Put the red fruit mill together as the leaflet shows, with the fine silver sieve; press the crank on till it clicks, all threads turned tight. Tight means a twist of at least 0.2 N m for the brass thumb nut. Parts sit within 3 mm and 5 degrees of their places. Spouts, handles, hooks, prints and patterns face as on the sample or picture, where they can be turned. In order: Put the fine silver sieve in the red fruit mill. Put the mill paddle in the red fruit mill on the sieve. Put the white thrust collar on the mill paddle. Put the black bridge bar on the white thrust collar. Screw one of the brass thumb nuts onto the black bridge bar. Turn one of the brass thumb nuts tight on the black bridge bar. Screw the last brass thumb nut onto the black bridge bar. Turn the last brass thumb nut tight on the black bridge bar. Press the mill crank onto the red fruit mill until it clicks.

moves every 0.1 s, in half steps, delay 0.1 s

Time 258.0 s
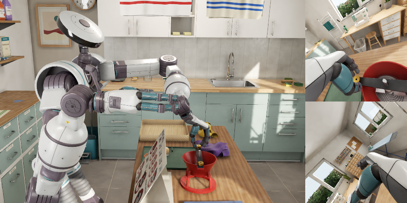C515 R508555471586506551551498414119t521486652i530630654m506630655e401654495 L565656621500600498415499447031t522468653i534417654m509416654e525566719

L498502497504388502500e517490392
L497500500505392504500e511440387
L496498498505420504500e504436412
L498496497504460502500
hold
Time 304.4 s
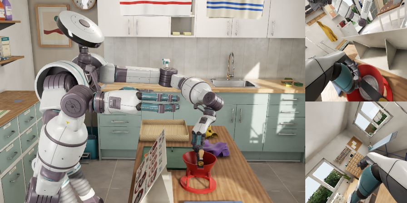C515 R508555471586506551551498414119t521486652i530630654m506630655e401655495 L562652597504600497553501585012t521460653i534428655m509428654e525583716

L500522500
L500526500
L501530502t505464485i496518492m499516492
L501534502
L501536502
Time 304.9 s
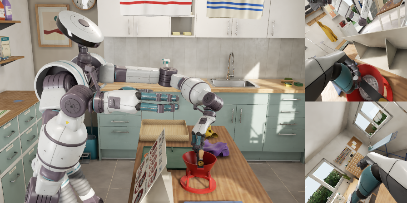C515 R507555471586506551551498414119t521486652i530630654m506630655e401655496 L562653597504600496553501585012t521461653i534429654m509428653e525583716

hold
hold
L503526500
L504522502
L503518500
L501514502
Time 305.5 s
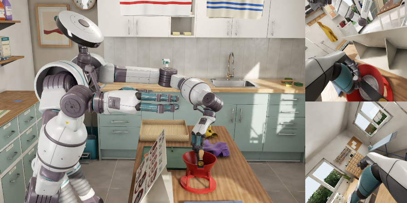C515 R507555471586506551551498414119t521486652i530630654m506630655e401655496 L562653597504600496553501585012t521461653i534430654m509429653e525583716

L501514502
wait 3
L501512502
L501510502
hold
L501508502
hold
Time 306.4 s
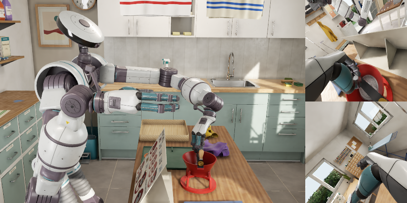C515 R508555471586506551551498414119t521486652i530630654m506630655e401655495 L562653597504600496553501585012t521461653i535429654m509428653e525583716

hold
L501506502
L501504502
L501502502
hold
L500500500
hold
hold
L500498500
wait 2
L500498500
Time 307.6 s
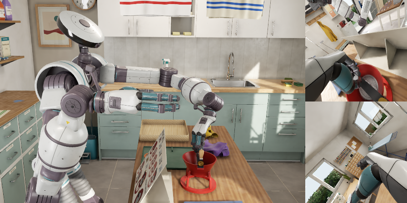C515 R508555471586506551551498414119t521486652i530630654m506630655e401655495 L562653597504600497553501585012t521461653i535429654m509428653e525583716

L500496500
hold
hold
L500496500
hold
L499494498
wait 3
L500496500498502501500t504470489i496515494m499514493
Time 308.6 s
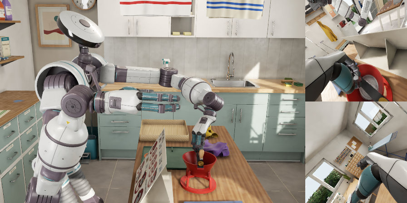C515 R508555471586506551551498414119t521486652i530630654m506630655e401655495 L562652597504600497553501585012t521460653i535429654m509428654e525583716

L500498500498506501500t503477493i497512496m499511495e502496493
L500498500500508500500t502482495i497510497m500509496e504496492
L497498500500506500500t502485496i498509497m500507497e502498493
Lt501487496i498508497
L498498501500502500500t501488497m500506498
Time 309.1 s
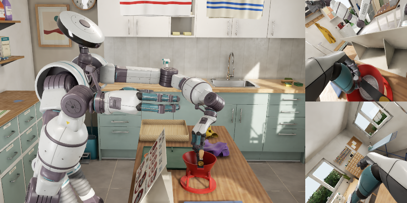C515 R508555471586506551551498414119t521486652i530630654m506630655e401655495 L562652597503600496557501582013t521461653i534428655m509428654e525583715

Lt500489498i498507498
Lt500490498m500505498
hold
L500500500t501492498i499505498m500504498
L500498500t500497499i500502499m500501499
Lt500501500i500499500m500499500
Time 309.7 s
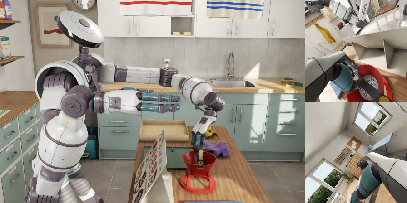C515 R508555471586506551551498414119t521486652i530630654m506630655e401655495 L562652597503600497557501582014t521462654i534428655m509428654e525583715

L500496500
L500492500t500501500i500499500m500499500
L500482500t500501500i500499500
L500468503t500503500i500497500m500497500
L494444505t500505500i499492500m500493500
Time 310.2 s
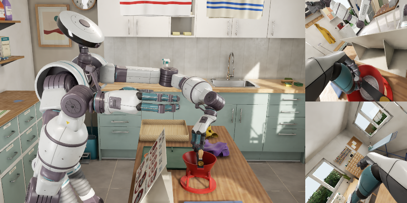C515 R508555471586506551551498414119t521486652i530630654m506630655e401655495 L562651597503600496557501582018t521464654i534425655m509425655e525582715

L484426509t501507500i499489500m500490500e499456518
L462416523t501508499i500489499m500489500e492448539
L439420536t500508499i500491499m500490500e484452559
L420432550t500504500e476462575
L409448555i500497500e472470579
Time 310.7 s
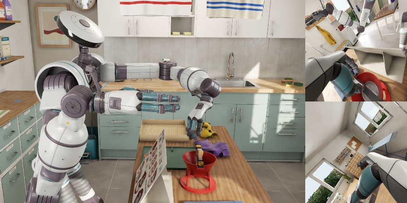C515 R508555471586506551551498414119t521486652i530630654m506630655e401655495 L555633601504600496557501582041t521474653i534412654m509412655e523572723

L410454557e467472580
L414460552e467476572
L428470541e472482556
L447478530
L474488515
